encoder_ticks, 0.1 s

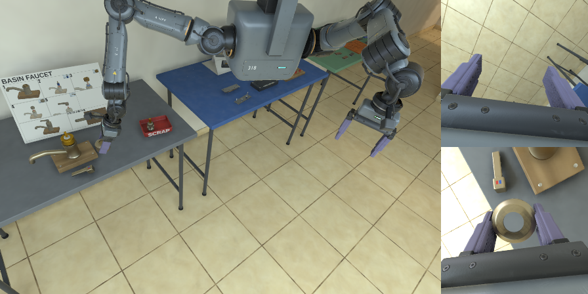R joints 27 113 -84 110 -28 -21 -10, 166 -710 121, 7 -42 -91, -99 -16 0, 57. L joints 131 -2 -136 54 -75 62 -84, 601 81 494, 0 -9 -100, -68 -73 6, 94. Torso joints 646. Base. Camera 1046 -470 993, -67 22 -71, 20 97 11
2352,3336,1090,3297,1730,1813,1936,57,3540,2025,505,2667,1197,2757,1097,94,646,0,0,2048

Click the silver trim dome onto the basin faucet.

2362,3408,1121,3322,1696,1863,1930,47,3539,2025,506,2668,1197,2755,1098,94,647,0,0,2048
